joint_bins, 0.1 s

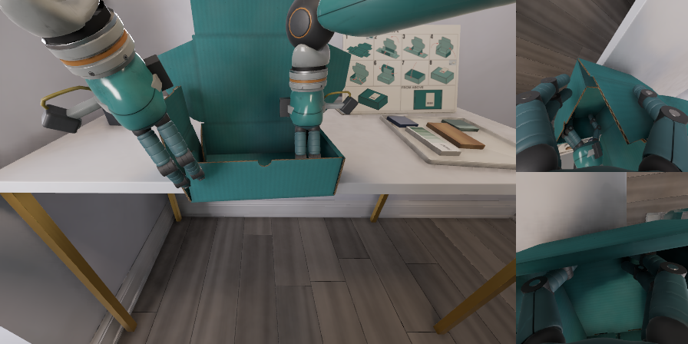R joints 87 31 -81 64 84 -80 -124, 551 -93 20, -1 -7 -100, -100 7 1, 65, tips 0 -43 146, 12 43 146, -12 36 146. L joints 75 58 -70 122 52 -74 -68, 473 122 91, 44 -12 -89, 80 49 34, 90, tips 0 55 145, 12 -53 146, -12 -53 147. Torso joints 472. Base. Head 0 34. Camera 194 0 241, 83 0 -56, 0 -100 0

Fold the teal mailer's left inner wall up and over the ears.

128 128 128 128 128 128 128 124 128 128 128 128 128 128 128 129 128 134 121 125 121 134 122 117 182 128 128 128 128 128 128 128 128 128 128 128 128 128 128 128
